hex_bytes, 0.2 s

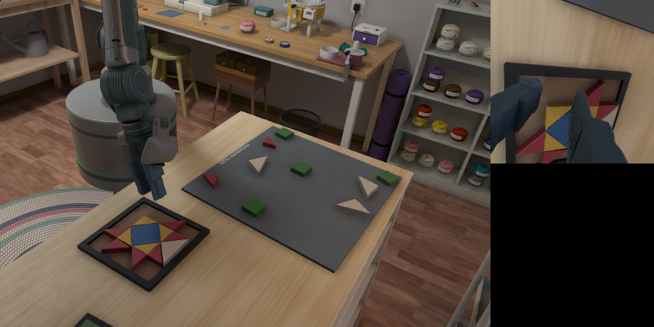R -161 603 740, 25 95 -21, 73 -33 -60, 34. Base. Camera 676, 4 57 82, 100 -6 0

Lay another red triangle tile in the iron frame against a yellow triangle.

AC683D82A82E95A3E19EF800800800
